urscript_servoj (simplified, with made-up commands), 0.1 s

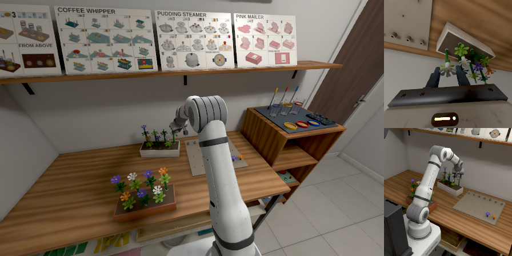R joints -4 35 87 16 30 -30, 757 84 230, 46 18 -87, -38 93 -2, 38. Torso joints 536. Base. Camera 11 131 765, 81 -18 -56, -21 -98 0
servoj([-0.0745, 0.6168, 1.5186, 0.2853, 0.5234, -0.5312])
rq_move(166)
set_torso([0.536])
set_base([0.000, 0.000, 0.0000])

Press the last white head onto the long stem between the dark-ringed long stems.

servoj([-0.1438, 0.6696, 1.3668, 0.1765, 0.6025, -0.3502])
rq_move(255)
set_base([0.000, 0.000, -0.0001])
